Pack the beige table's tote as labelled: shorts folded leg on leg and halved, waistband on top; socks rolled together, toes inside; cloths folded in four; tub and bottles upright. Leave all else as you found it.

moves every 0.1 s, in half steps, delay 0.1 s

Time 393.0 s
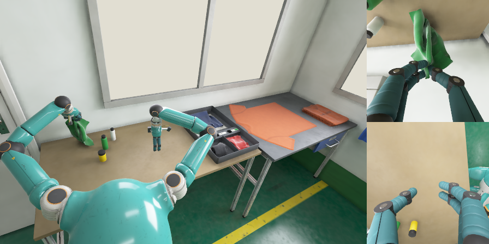C533 R475687471500600500522500402044t500469645i512530647m488530646e545652460 L345670504480578560405500469000t500505646i512492646m488493647e325654407

L497444475514502505500
L500444473514502505500
L500446473515502504500
L500446473514502502500
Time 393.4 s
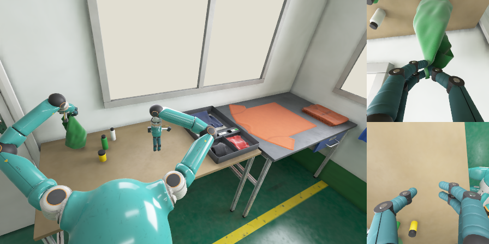C533 R475687471500600499522500402044t500469645i512530647m488530646e545652460 L345656498479568570404500471000t500505646i512492646m488493647e323651401

L502448472512502503500
L503448470514504505500
L502448469514502505500
L502448469512502503500
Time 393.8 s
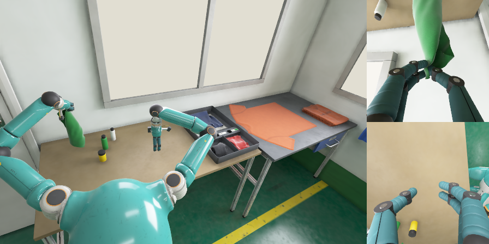C533 R475687471500600500522500402044t500469645i512530647m488530646e545652460 L345646492478561576404500473000t500505646i512492646m488493647e321649395

L504448468512502503500
L504448468512502503500
L504450468512502503500
L504454468512502503500
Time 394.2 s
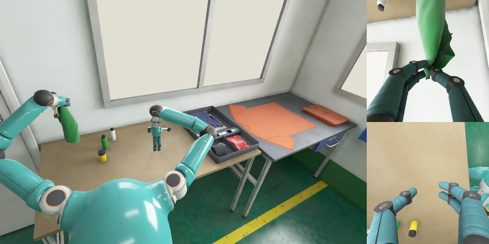C533 R475687471500600500522500402044t500469645i512530647m488530646e545652460 L345634485478553582403500474000t500505646i512492646m488493647e320648391

L504466475510502503500e497490475
L501478484e498492484
L501490492503500500500
L502498499
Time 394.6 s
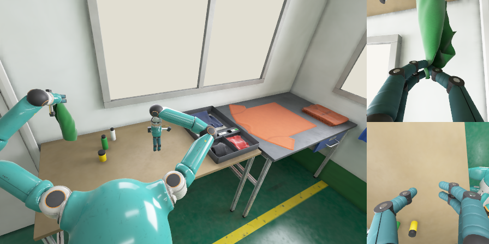C533 R475687471500600500522500402044t500469645i512530647m488530646e545652460 L346627480478548585403500475000t500505646i512492646m488493647e320646387

hold
hold
hold
hold
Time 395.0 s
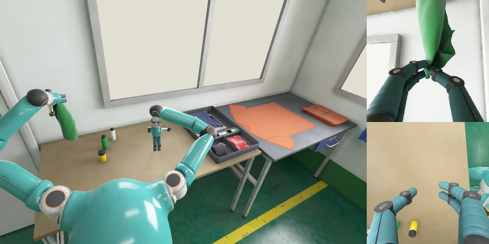C533 R475687471500600500522500402044t500469645i512530647m488530646e545652460 L346627480478547585403500475000t500505646i512492646m488493647e320646387

hold
hold
hold
hold
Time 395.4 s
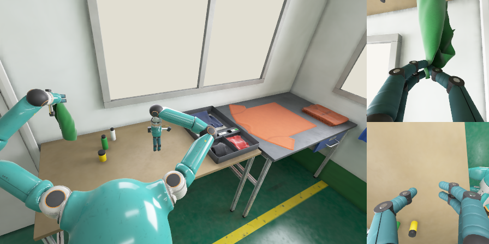C533 R475687471500600500522500402044t500469645i512530647m488530646e545652460 L346627480478547585403500475000t500505646i512492646m488493647e320646387

hold
hold
hold
hold
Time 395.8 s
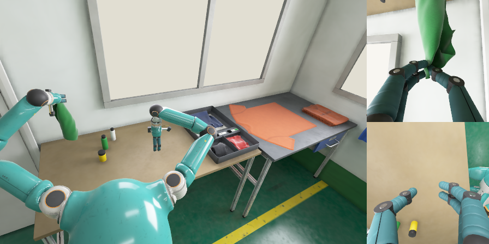C533 R475687471500600500522500402044t500469645i512530647m488530646e545652460 L346627480478547585403500475000t500505646i512492646m488493647e320646387

hold
hold
hold
hold
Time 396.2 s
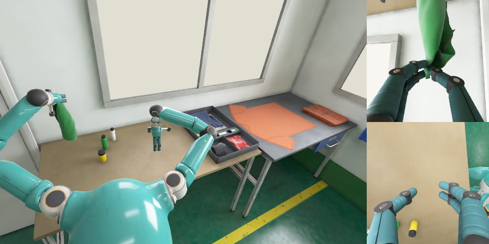C533 R475687471500600500522500402044t500469645i512530647m488530646e545652460 L346627480478547585403500475000t500505646i512492646m488493647e320646387

hold
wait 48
B500498501
B500495502
B499491503
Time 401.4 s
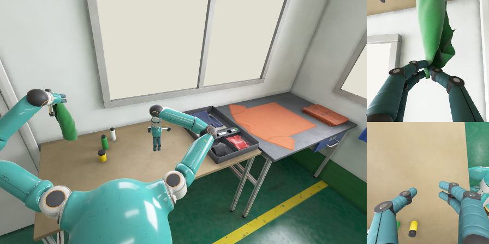C533 R475687471500600500522500403044t500469645i512530647m488530646e545652460 L346627480478547585403500475000t500505646i512492646m488493647e321646387

B499488504
B499485506
B499482507
B499479508
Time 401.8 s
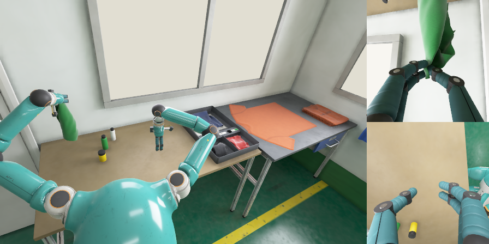C533 R480687473500600500524500403044t500469645i512530647m488530646e550652463 L351627480476547585404500473000t500505646i512492646m488493647e326646386

B499476509
B499474510
B498472511
B498470512
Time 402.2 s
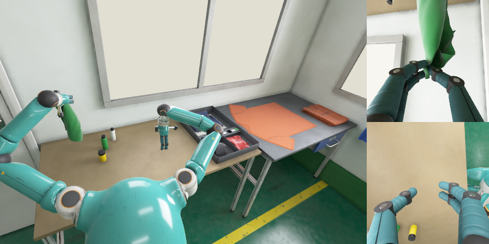C533 R487687476500600500527499404044t500469645i512530647m488530646e558652468 L358627479474547584405500470000t500505646i512492646m488493647e337646384

B498468513
B498466513
B498464513
B498463514
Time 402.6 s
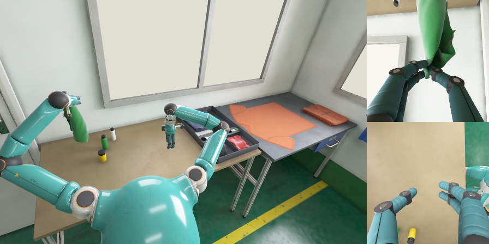C533 R497687480500600500531500405044t500469645i512530647m488530646e568652475 L368627478470547583406500466000t500505646i512492646m488493647e350646382

B498463515
B499462515
B499461515
B498462514
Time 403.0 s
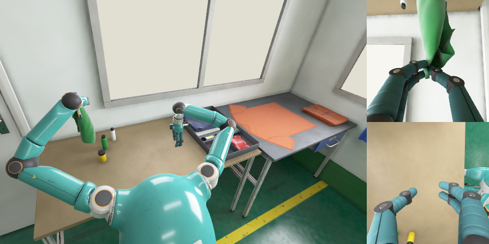C533 R508687485500600500535500406044t500469645i512530647m488530646e579652484 L379627477466547581408500462000t500505646i512492646m488493647e366646381

B498462514
B498463515
B498463515
B498464514
